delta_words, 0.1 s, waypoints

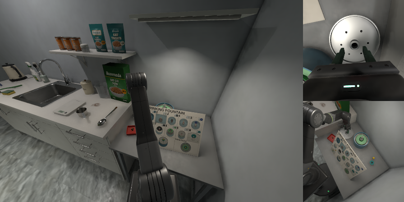R -87 656 763, 0 100 0, -95 1 32, 56. Base. Camera 720, 0 57 82, 100 0 0

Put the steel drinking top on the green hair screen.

R left 4 down 11 near 1 tipaway 0 B500499501
